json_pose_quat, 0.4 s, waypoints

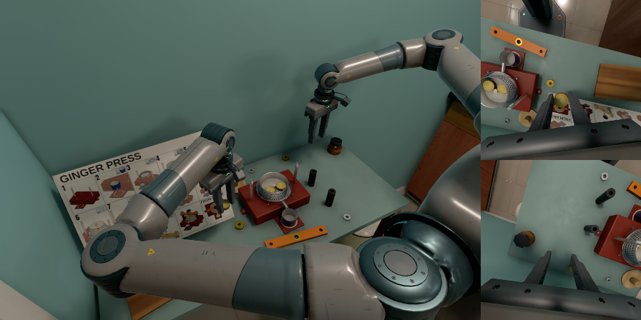R 615 -221 146, 0 0 -100, -5 100 0, 50. L 536 254 158, 0 1 -100, -22 98 1, 36. Base. Camera 52 491 841, 62 -39 -68, -56 -83 -4
{"right": {"position": [0.615, -0.221, 0.146], "rotation": [0.001, 0.026, -1.000, 0.001], "gripper": 0.050}, "left": {"position": [0.536, 0.254, 0.158], "rotation": [0.002, -0.109, 0.994, 0.003], "gripper": 0.036}, "base": [0.000, 0.000, 0.000]}

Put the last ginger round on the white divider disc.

{"right": {"position": [0.615, -0.222, 0.146]}, "left": {"position": [0.564, 0.103, 0.197], "rotation": [0.001, -0.004, 1.000, 0.001], "gripper": 0.034}}
